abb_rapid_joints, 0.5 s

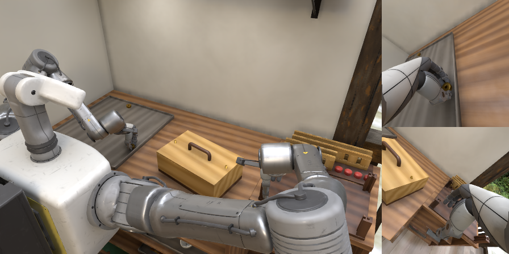R joints 42 122 -56 122 -82 31 -163, 447 -442 176, 0 0 -100, 100 9 0, 70, tips 12 8 134, 25 94 136, 6 94 135, -11 94 131. L joints 92 60 -121 136 33 -75 135, 546 205 24, 0 0 -100, -93 -37 0, 19, tips 16 -34 133, 25 -69 135, 6 -69 135, -11 -65 131. Torso joints 643. Base. Camera -247 -572 866, 71 41 -57, 49 -87 -2
T_ROB_R: MoveAbsJ [42.2,121.5,-56.4,122.2,-82.0,31.4,-162.5], vmax, fine, tool0;
T_ROB_R: g_MoveTo 69.7;
T_ROB_R: Set_thumb [11.6,7.9,133.9];
T_ROB_R: Set_index [24.7,94.1,135.7];
T_ROB_R: Set_middle [6.4,93.5,135.3];
T_ROB_R: Set_ring [-11.3,94.2,131.3];
T_ROB_L: MoveAbsJ [91.9,59.6,-121.1,135.6,33.3,-75.0,135.5], vmax, fine, tool0;
T_ROB_L: g_MoveTo 18.9;
T_ROB_L: Set_thumb [15.9,-33.7,133.4];
T_ROB_L: Set_index [25.0,-68.5,135.1];
T_ROB_L: Set_middle [6.1,-69.2,135.1];
T_ROB_L: Set_ring [-10.8,-65.1,130.8];
Set_torso [642.9];
Set_base [0.0,0.0,0.0];

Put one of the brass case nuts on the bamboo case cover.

T_ROB_R: MoveAbsJ [42.2,121.5,-56.5,122.1,-81.9,31.3,-162.7], vmax, fine, tool0;
T_ROB_R: g_MoveTo 69.8;
T_ROB_R: Set_thumb [11.4,7.4,133.8];
T_ROB_R: Set_middle [6.5,93.4,135.3];
T_ROB_R: Set_ring [-11.3,94.4,131.3];
T_ROB_L: MoveAbsJ [99.7,60.2,-117.1,138.8,45.6,-78.4,135.6], vmax, fine, tool0;
T_ROB_L: g_MoveTo 3.9;
T_ROB_L: Set_thumb [19.2,-64.5,120.2];
T_ROB_L: Set_index [22.0,-48.5,127.1];
T_ROB_L: Set_middle [6.1,-57.2,130.1];
T_ROB_L: Set_ring [-11.8,-63.1,130.8];
Set_base [-0.2,0.1,0.0];
